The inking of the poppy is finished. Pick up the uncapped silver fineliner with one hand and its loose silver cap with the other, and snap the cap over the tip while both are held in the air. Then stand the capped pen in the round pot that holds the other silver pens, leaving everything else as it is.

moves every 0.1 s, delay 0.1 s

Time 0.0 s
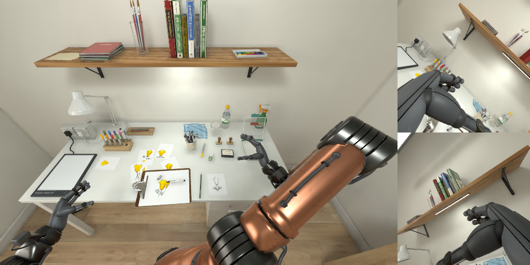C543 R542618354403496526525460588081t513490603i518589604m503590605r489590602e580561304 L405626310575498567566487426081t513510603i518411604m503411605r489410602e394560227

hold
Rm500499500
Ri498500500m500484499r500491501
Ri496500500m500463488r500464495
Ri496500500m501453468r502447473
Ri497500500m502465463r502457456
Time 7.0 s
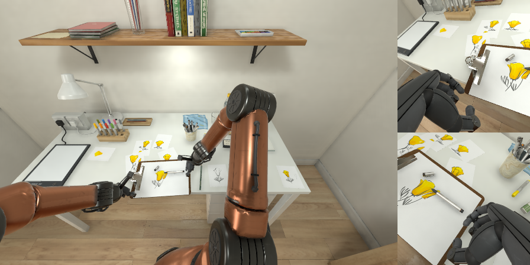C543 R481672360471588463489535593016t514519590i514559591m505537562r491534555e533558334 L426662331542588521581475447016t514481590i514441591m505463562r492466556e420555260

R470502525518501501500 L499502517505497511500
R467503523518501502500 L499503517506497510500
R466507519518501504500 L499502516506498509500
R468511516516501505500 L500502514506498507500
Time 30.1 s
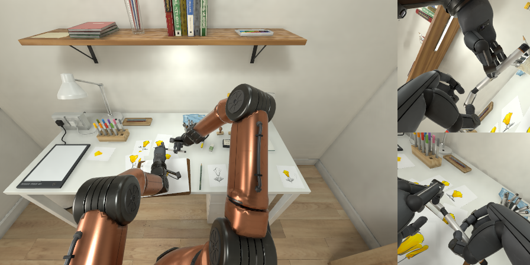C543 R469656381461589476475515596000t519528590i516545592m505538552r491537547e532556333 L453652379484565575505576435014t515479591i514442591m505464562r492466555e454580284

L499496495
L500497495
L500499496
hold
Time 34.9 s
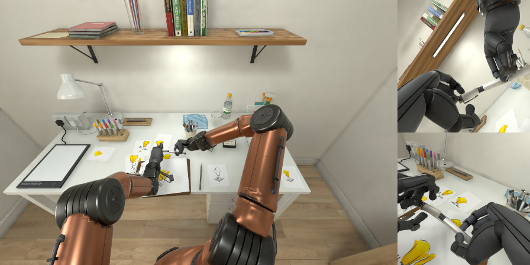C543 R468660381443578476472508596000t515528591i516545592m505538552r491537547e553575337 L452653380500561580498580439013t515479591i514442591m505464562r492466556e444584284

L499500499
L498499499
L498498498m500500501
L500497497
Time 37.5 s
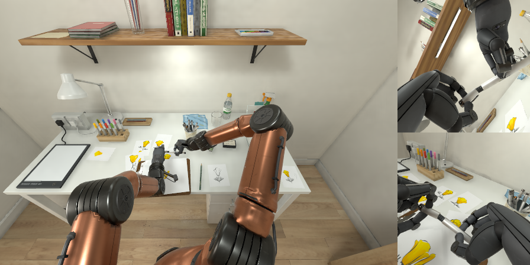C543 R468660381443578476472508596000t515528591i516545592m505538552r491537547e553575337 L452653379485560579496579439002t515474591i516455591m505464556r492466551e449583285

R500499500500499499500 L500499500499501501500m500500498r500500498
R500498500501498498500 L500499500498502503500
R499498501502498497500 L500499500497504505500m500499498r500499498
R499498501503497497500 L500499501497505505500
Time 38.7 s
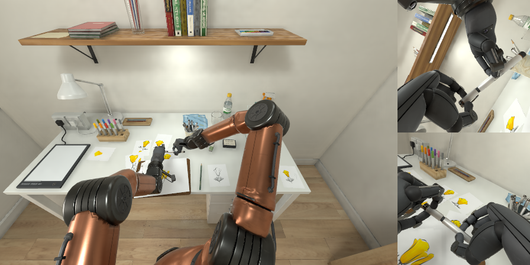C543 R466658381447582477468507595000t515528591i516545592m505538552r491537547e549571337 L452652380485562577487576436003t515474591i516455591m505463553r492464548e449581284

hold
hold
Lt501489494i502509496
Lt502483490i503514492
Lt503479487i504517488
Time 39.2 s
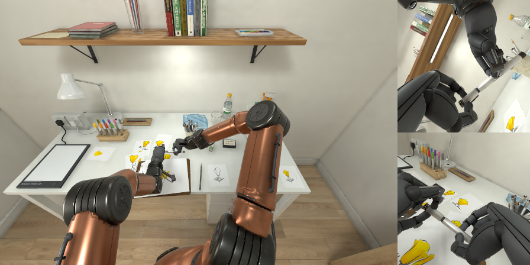C543 R466659381447582477468507595000t515528591i516545592m505538552r491537547e549571337 L452652380485562577487576436002t514474591i516455591m505463553r492464548e449581284

Lt503478486i504518488
Lr500499499
Li504517489
Lt503477485
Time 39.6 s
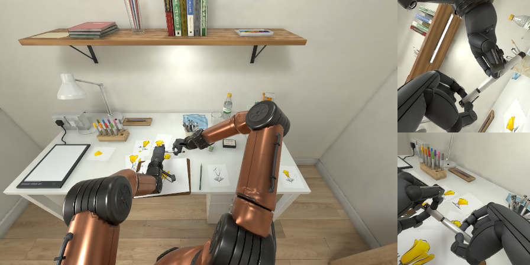C543 R466659381447582477468507595000t515528591i516545592m505538552r491537547e549571337 L452652380485562577487576436002t514474591i516456591m505463553r492464547e449581284

R498499499
R496498498
R495497498
R494496498
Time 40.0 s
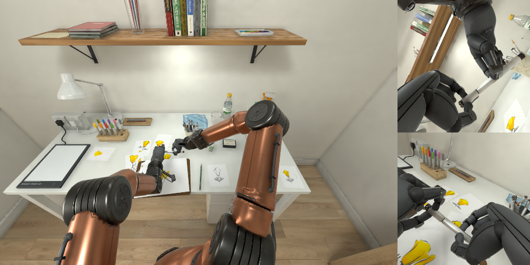C543 R465658381447582477469507595000t514528591i516545592m505538552r491537547e548571337 L451652380485562577488576436001t513473591i516456591m505463553r492463547e449581284

R494497497
R494497497t503517491i504483485
R493496497
R493496497
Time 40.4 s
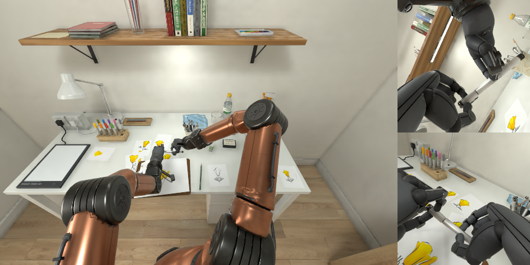C543 R464658380447582477469507595000t513529591i516545592m505538552r491537547e547570338 L451652380485562577488576436001t512473591i516456591m505463553r492463547e449581284

hold
hold
hold
R500499499 Lt506478484i504517489
R504501500
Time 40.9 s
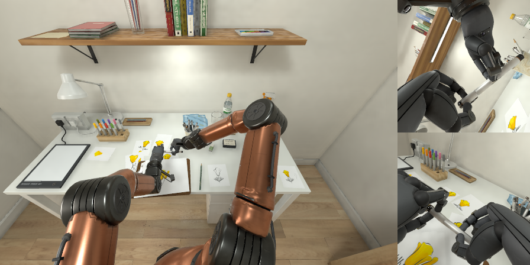C543 R464658380447582477469507595000t513529591i516545592m505538552r491537547e547570338 L451652380485562577488576436001t512473591i516456591m505463553r492463547e449581284

R506502501
R506502502
R504501501
hold
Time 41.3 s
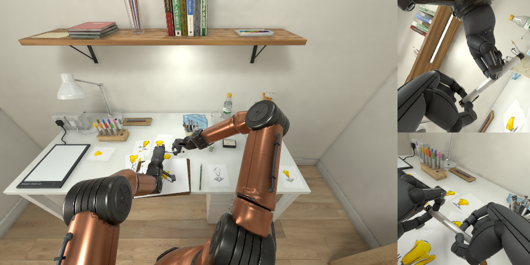C543 R466658381447581476468507595000t514528591i516545592m505538552r491537547e549571337 L452652380485562577487576436001t515473591i516456591m505463553r492463547e449581284

hold
Li503516490
Lt503479485i503515492
Lt503480485i503514492
Lt503480486i503513492
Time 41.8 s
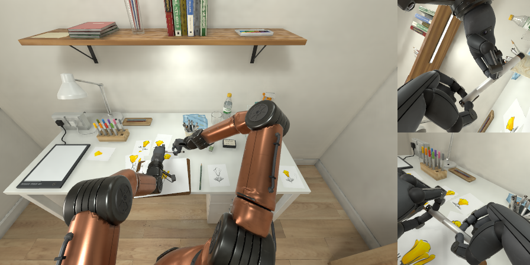C543 R466658381447582476468507595000t514528591i516545592m505538552r491537547e549571337 L452652380485562577487576436001t515473592i516456592m505463553r492463547e449581284

Lt503481487
Lt501488495i503513491
Lt500493498i502507496m500499499
Lt499495499i501505497
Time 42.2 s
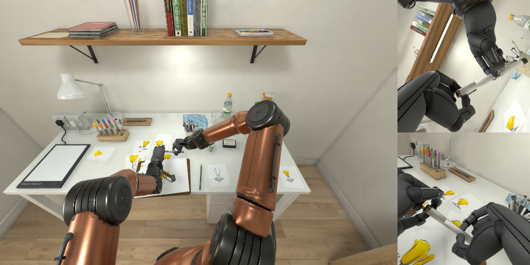C543 R466658381447582477468507595000t513529590i516545592m505538552r491537547e549571337 L451652380485562577487576436000t516466588i517460590m505463553r492463547e449581284

L501499499t500494498
hold
L501499499
hold
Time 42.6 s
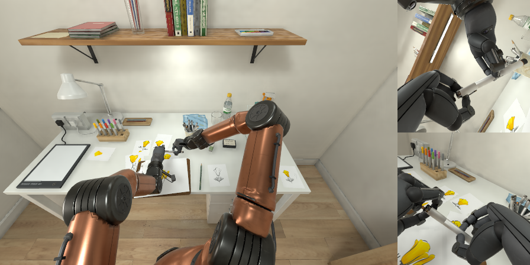C543 R466658381447581477468507595000t513529590i516545592m505538552r491537547e549571337 L452652380485562577487576436000t515466589i516459591m505462552r492463547e449581284

Rt505517492
hold
L500499500t501496498i501504497m500501501r500501501
Lt500503500i500496499m500501504r500502504
Lt499510501i498487500m500502507r500502507
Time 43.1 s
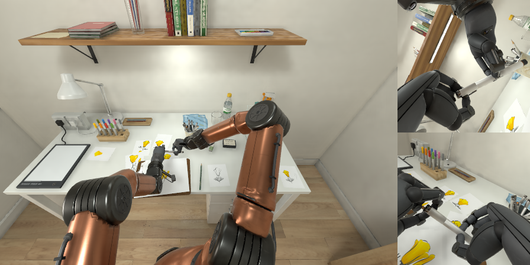C543 R466658381447581476468507595000t513529590i516545592m505538552r491537547e549571337 L452652380485562577487576436000t515466589i517458591m505462553r492464547e449581284

Lt499512502i497485500m500500506r500501507
Lt499511502m500500505
Lt500507500m500500504
Lt500502500
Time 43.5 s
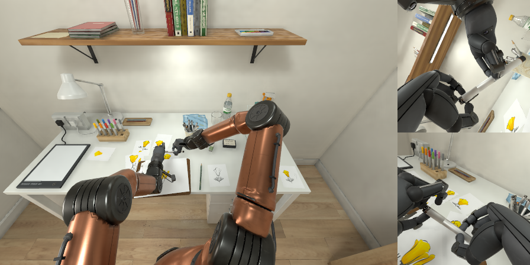C543 R466658381447581477468507595000t514528591i516544592m505538552r491537547e549571337 L452652380485562577487576436013t514479591i515444591m505463560r492466555e449581284

Lr500501501
Lt500499500
Rt505518491
hold
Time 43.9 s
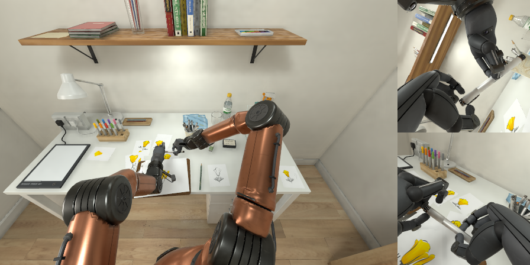C543 R466658381447582477468507595000t514528591i516544592m505538552r491537547e549571337 L452652380485562577487576436014t514479591i515443591m505463562r492466556e449581284

hold
L501499499500499501500
L502498498500497503500
L503497497500496504500
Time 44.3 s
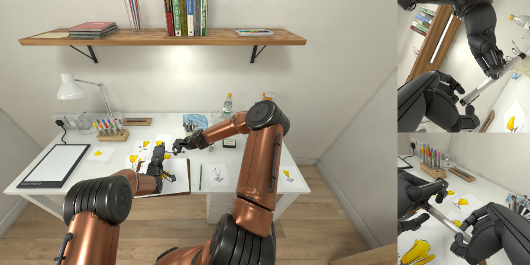C543 R466658381447582477468507595000t515528591i516544592m505538552r491537547e549571337 L452652379484562577487576436014t514479591i515443591m505463562r492467556e451580284

L503497497500496504500
L502497497500496504500
L502498497500496505500
L503498497501496505500
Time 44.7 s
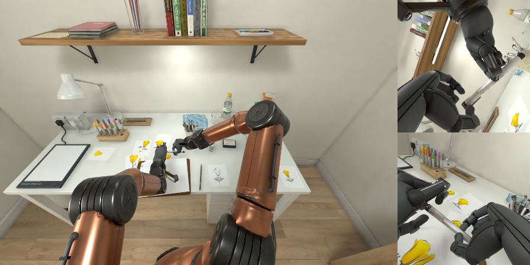C543 R466658381447582477468507595000t515528591i516544592m505538552r491537547e549571337 L453651378475561575487575435014t514479591i515443591m505463562r492467556e454579284

L503497497501496504500
L504499499500496504500
L508501502500497504500
L512505504500497503500
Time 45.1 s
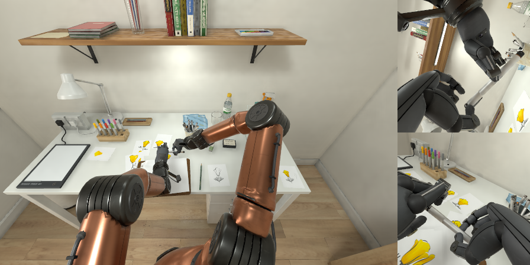C543 R466658381447582477468507595000t515528591i516544592m505538552r491537547e549571337 L454650378467559574485574435014t514479591i515443591m505463562r492467556e459579284

L514508506501498502500
L512507505
L506503502
hold
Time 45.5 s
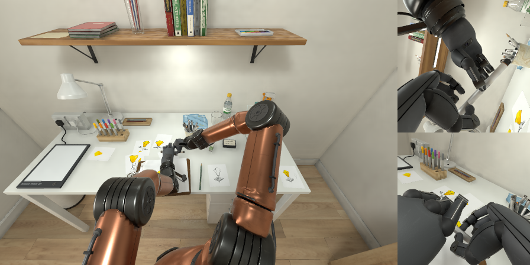C543 R466658381447582477468507595000t515528591i516544592m505538552r491537547e549571337 L459653380464557574485575435014t514479591i515443591m505463562r492467556e462583285

hold
L498502501500504495500t501495500i500504501
L496504503499509490500
L495504503499509489500i500505500
